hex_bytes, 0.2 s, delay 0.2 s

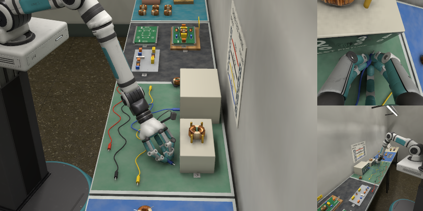R 16 1017 1197, 48 72 -50, -84 21 -50, 16, tips 0 -17 147, 15 -5 147, 10 13 147, -8 13 146, -14 -7 145. Base. Camera 1037, -1 55 83, 100 1 0

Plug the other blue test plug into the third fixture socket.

800800800800800800F2F800800800800800800800800800800800800800800800800800800
